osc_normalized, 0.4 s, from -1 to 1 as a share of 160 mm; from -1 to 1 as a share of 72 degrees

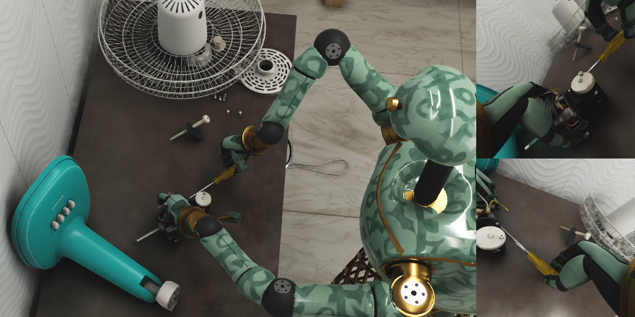R 422 -170 51, -2 26 -96, 71 -67 -20, 10, tips 13 27 104, 17 50 106, 3 50 105. L 531 -37 48, 13 -11 -99, -68 72 -17, 71, tips 3 1 103, 19 -84 106, 4 -81 105. Camera 373 714 1615, 2 -50 -86, -100 -9 3

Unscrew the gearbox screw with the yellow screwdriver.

[0.012, -0.008, -0.007, 0.262, 0.242, 0.003, 0.99, 0.000, 0.000, 0.000, 0.000, 0.000, 0.000, 0.000, 0.000, 0.000, -0.001, -0.006, 0.000, 0.000, 0.000, 0.000, -0.39, 0.000, 0.000, 0.000, 0.000, 0.000, 0.000, 0.000, 0.000, 0.000]
